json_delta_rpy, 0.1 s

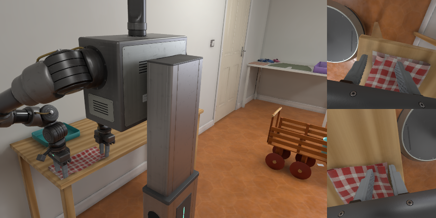R 357 -69 23, 7 3 -100, -100 3 -7, 30. L 374 163 29, 7 -4 -100, 100 -4 7, 54. Base. Camera -520 623 692, 55 -76 -36, -80 -60 3

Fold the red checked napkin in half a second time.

{"right": {"position": {"x": -0.5, "y": 0.3, "z": -1.0}, "rotation": {"roll": 0.1, "pitch": 1.1, "yaw": 0.0}}, "left": {"position": {"x": 0.9, "y": 0.0, "z": -1.9}, "rotation": {"roll": 0.1, "pitch": 1.0, "yaw": 0.0}}}
